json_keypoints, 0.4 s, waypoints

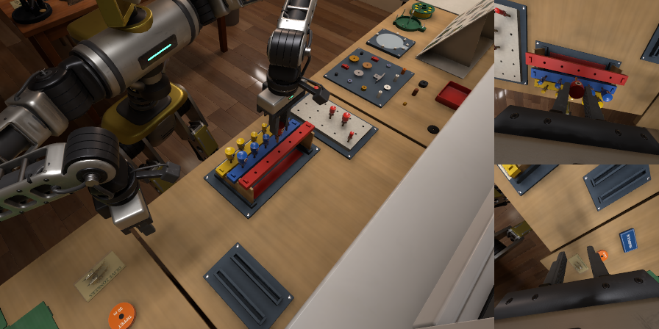R 340 -300 1023, 0 0 -100, 90 -44 0, 40. L 418 61 1010, 0 0 -100, -15 -99 -1, 26. Base. Camera 635 -351 1527, -34 44 -83, 81 59 -2
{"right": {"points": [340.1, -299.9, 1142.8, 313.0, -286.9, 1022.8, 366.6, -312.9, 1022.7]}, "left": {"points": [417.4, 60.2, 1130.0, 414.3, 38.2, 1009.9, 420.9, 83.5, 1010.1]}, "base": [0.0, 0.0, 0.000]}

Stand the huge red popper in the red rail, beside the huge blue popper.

{"right": {"points": [340.0, -300.3, 1142.5, 312.7, -286.8, 1022.7, 366.3, -312.9, 1022.4]}, "left": {"points": [416.7, -20.7, 1128.8, 414.1, -39.4, 1008.8, 419.6, -1.9, 1008.9]}, "base": [-0.4, 0.4, 0.000]}
